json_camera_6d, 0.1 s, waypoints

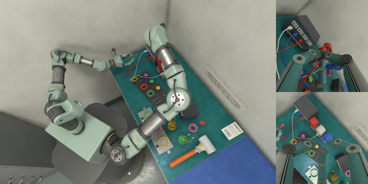R 141 -241 875, 29 -3 96, 75 63 -21, 30, tips 0 -23 146, 19 11 146, -20 12 146. L -44 -266 1163, 88 -36 30, 8 -50 -86, 2, tips 0 8 146, 8 -4 147, -8 -5 147. Base. Camera 1116, -8 -46 -88
{"right": {"position": [0.141, -0.241, 0.875], "rotation": [0.598, -0.775, -0.203, 0.748, 0.631, -0.205], "gripper": 0.030, "thumb": [0.000, -0.023, 0.146], "index": [0.019, 0.011, 0.146], "middle": [-0.020, 0.012, 0.146]}, "left": {"position": [-0.044, -0.266, 1.163], "rotation": [-0.460, -0.786, 0.414, 0.084, -0.502, -0.861], "gripper": 0.002, "thumb": [0.000, 0.008, 0.146], "index": [0.008, -0.004, 0.147], "middle": [-0.008, -0.005, 0.147]}, "base": [0.000, 0.000, 0.000]}

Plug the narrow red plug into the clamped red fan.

{"right": {"position": [0.141, -0.241, 0.874], "rotation": [0.607, -0.770, -0.196, 0.742, 0.638, -0.208], "gripper": 0.030, "thumb": [0.000, -0.024, 0.146], "index": [0.019, 0.011, 0.146], "middle": [-0.020, 0.012, 0.147]}, "left": {"position": [0.032, -0.196, 1.210], "rotation": [-0.467, -0.775, 0.426, 0.084, -0.518, -0.851], "gripper": 0.000, "thumb": [0.000, 0.001, 0.143], "index": [-0.001, 0.000, 0.142], "middle": [0.002, 0.001, 0.142]}, "base": [0.000, 0.000, 0.000]}
